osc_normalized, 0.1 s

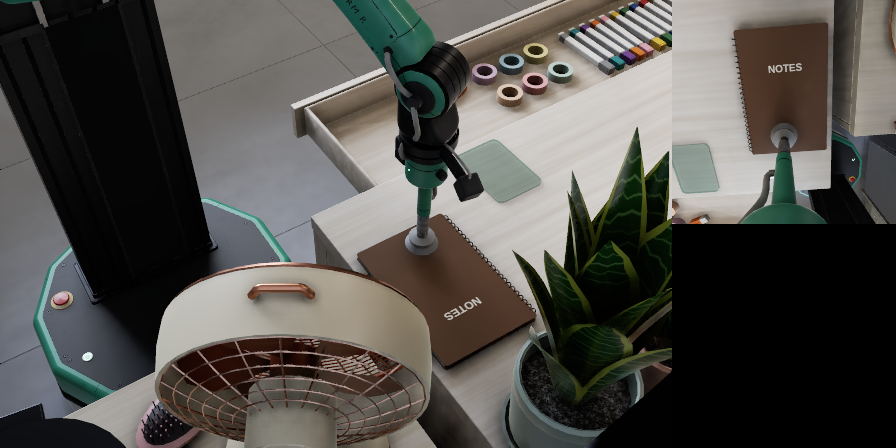R 552 262 779, 0 0 -100, 0 -100 0, 40. Camera 1105 -164 1597, -59 32 -75, 51 86 -4

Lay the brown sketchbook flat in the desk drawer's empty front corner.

[0.065, -0.022, -0.017, 0.000, 0.000, 0.000, 1.00]
